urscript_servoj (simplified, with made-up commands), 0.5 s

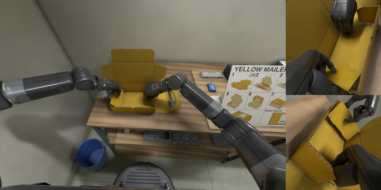R joints 45 24 -51 87 66 -60 -51, 503 -28 839, 27 5 -96, 5 100 7, 0, tips 16 41 124, 19 54 126, 5 51 124, -13 50 120, -27 52 109. L joints 79 54 -95 109 66 -46 22, 457 167 889, -3 3 -100, -76 65 4, 18, tips 10 -21 124, 17 -65 123, 6 -45 63, -10 -41 57, -22 -41 52. Torso joints 317. Base. Head 2 50. Camera 72 1 1402, 62 2 -78, 3 -100 0
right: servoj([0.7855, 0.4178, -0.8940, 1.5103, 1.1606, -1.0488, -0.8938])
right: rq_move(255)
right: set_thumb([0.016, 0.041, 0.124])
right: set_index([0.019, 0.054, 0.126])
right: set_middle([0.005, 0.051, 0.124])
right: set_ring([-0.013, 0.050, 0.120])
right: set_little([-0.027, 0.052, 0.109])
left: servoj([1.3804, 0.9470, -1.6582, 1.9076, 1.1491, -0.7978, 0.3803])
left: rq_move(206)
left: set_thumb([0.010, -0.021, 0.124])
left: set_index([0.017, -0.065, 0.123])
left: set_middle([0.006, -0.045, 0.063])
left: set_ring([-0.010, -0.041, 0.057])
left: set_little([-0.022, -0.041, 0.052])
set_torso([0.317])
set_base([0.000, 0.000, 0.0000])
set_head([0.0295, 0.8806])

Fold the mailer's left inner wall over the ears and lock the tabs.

right: servoj([0.7784, 0.4055, -0.9096, 1.4682, 1.1561, -1.0462, -0.9161])
right: set_thumb([0.018, 0.062, 0.115])
right: set_index([0.020, 0.039, 0.120])
right: set_middle([0.005, 0.049, 0.123])
right: set_ring([-0.012, 0.050, 0.120])
left: servoj([1.3800, 0.9270, -1.6759, 1.8352, 1.2617, -0.7821, 0.1983])
left: rq_move(244)
left: set_thumb([0.015, -0.028, 0.124])
left: set_index([0.015, -0.068, 0.125])
left: set_middle([0.006, -0.044, 0.067])
left: set_ring([-0.010, -0.042, 0.059])
left: set_little([-0.021, -0.040, 0.054])
set_torso([0.316])
set_base([0.000, 0.000, 0.0003])
